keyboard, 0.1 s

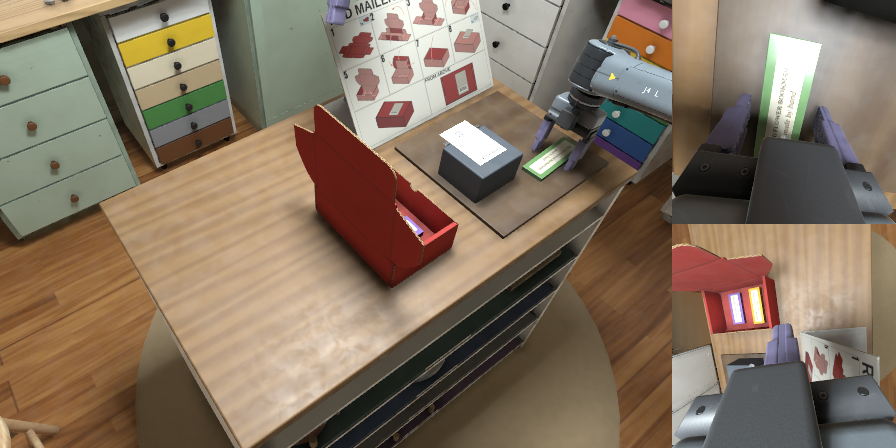R 0 472 856, -19 88 -45, -62 25 75, 0. L 471 761 815, -19 97 -16, -64 0 77, 72. Base. Camera 787, 0 78 63, 100 0 0

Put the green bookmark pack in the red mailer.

L> x4
